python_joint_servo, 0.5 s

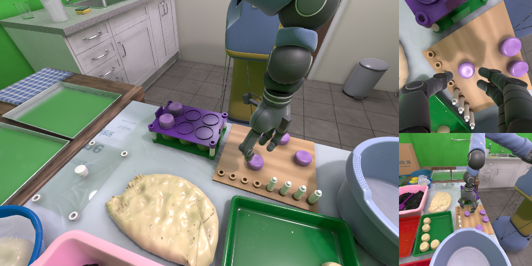R joints 113 14 -118 101 -65 17 33, 745 23 91, 0 -1 -100, -79 62 0, 54, tips 0 -39 177, 15 38 178, -15 37 178. Torso joints 564. Camera 1119 -44 520, -66 -20 -72, -27 96 -2
arm.servo_j([1.966, 0.253, -2.067, 1.758, -1.127, 0.303, 0.570])
arm.gripper.move(0.054)
arm.move_thumb(0.000, -0.039, 0.177)
arm.move_index(0.015, 0.038, 0.178)
arm.move_middle(-0.015, 0.037, 0.178)
torso.move(0.564)

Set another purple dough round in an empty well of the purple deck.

arm.servo_j([1.941, 0.247, -2.076, 1.754, -1.108, 0.272, 0.575])
arm.move_index(0.015, 0.037, 0.178)
